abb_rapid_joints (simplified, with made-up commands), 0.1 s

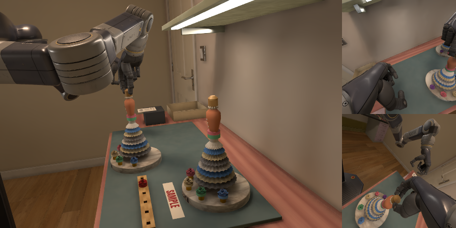R joints 24 89 -72 85 114 -82 -45, 424 12 1115, 0 0 -100, -30 95 0, 18, tips 15 29 124, 24 63 125, 7 62 125, -10 41 65, -21 39 59. L joints 75 59 -55 125 72 -93 39, 409 235 1101, 0 -34 -94, -100 0 0, 22, tips 17 -21 107, 17 -72 108, 6 -44 74, -10 -40 66, -21 -39 60. Torso joints 622. Base. Camera 422 -805 1245, 16 95 -27, 98 -19 -7
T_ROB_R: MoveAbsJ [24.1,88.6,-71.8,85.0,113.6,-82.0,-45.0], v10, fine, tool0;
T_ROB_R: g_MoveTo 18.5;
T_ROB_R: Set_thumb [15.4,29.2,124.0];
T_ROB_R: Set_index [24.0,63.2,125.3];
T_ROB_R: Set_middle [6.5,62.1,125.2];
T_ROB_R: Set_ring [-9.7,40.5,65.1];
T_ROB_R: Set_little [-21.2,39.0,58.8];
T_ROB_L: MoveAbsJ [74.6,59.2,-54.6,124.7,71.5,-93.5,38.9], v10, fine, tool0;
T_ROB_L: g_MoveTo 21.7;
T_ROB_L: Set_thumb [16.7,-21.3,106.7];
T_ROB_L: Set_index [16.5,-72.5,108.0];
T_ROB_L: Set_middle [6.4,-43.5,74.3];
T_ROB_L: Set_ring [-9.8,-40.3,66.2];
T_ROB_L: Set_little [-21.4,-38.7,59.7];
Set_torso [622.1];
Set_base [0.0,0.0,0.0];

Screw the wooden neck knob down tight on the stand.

T_ROB_R: MoveAbsJ [24.9,88.7,-71.9,86.4,112.8,-80.7,-42.3], v60, fine, tool0;
T_ROB_R: g_MoveTo 2.5;
T_ROB_R: Set_thumb [16.3,44.1,119.5];
T_ROB_R: Set_index [22.9,54.0,122.5];
T_ROB_R: Set_middle [5.5,53.6,121.6];
T_ROB_R: Set_ring [-9.8,40.5,62.1];
T_ROB_R: Set_little [-20.4,38.9,56.4];
T_ROB_L: g_MoveTo 21.9;
T_ROB_L: Set_thumb [16.3,-21.5,106.7];
T_ROB_L: Set_index [16.5,-72.8,108.1];
T_ROB_L: Set_middle [6.4,-43.5,74.4];
T_ROB_L: Set_ring [-9.9,-40.4,66.2];
T_ROB_L: Set_little [-21.2,-38.7,59.7];
